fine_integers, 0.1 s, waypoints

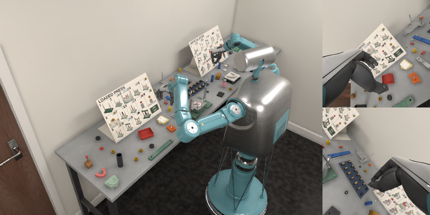R 480 -234 270, 6 2 -100, 96 29 7, 0, tips 15 38 124, 17 54 126, 6 45 63. L 430 351 297, 0 0 -100, -100 -1 0, 63, tips 15 -7 125, 21 -85 125, 4 -86 125. Base. Camera -450 1385 1388, 51 -57 -64, -75 -66 0
48011,-23433,26994,18476,24866,798,0,1510,3795,12434,1697,5362,12616,621,4482,6319,43031,35058,29677,22312,-22101,68,6346,1510,-728,12459,2102,-8543,12526,423,-8605,12492,0,0,0

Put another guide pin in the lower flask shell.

47092,-20425,27441,18098,25150,784,0,1635,4627,12156,1735,4562,12292,618,4490,6331,43044,35018,29649,22306,-22100,82,6374,1523,-780,12457,2097,-8563,12526,427,-8658,12585,-15,37,0
